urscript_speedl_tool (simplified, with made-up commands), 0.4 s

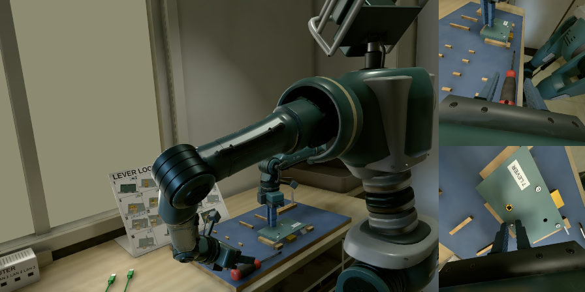R 152 493 1073, 0 100 0, 30 0 -95, 15. L 33 473 821, 67 49 56, 64 0 -77, 50. Base. Camera 550, -1 19 98, 100 7 0

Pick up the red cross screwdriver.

right: speedl(in_tool([0.001, 0.000, 0.000, 0.00, 0.00, -2.09]), a=5)
right: rq_move(219)
left: speedl(in_tool([0.000, 0.000, 0.000, 0.00, 0.00, 0.00]), a=5)
left: rq_move(140)
set_base([0.000, 0.000, 0.000])
